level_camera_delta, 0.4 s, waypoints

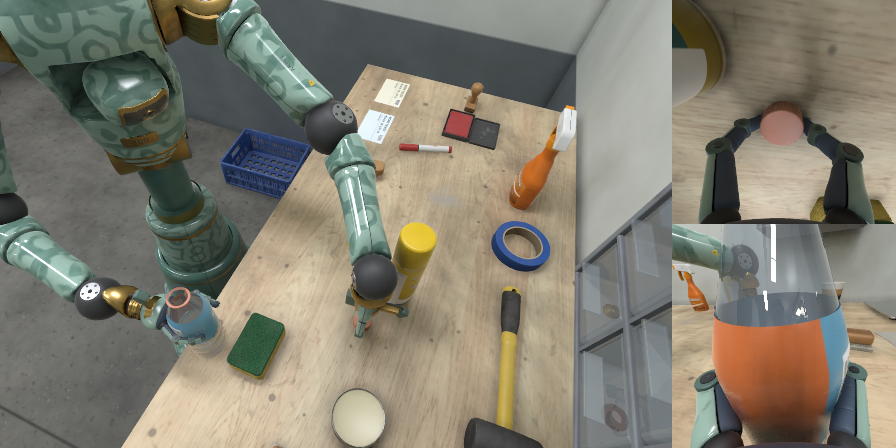R -181 554 215, 98 2 -19, -19 0 -98, 43, tips 0 -29 97, 0 24 97. L 73 650 255, -1 100 0, -31 0 -95, 25, tips 0 17 96, 0 -19 97. Camera 662, 3 81 59, 100 -4 0

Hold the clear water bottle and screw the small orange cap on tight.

R500504500500500500480t500519495i500475491 L495480500500500500485t500468478i500543461
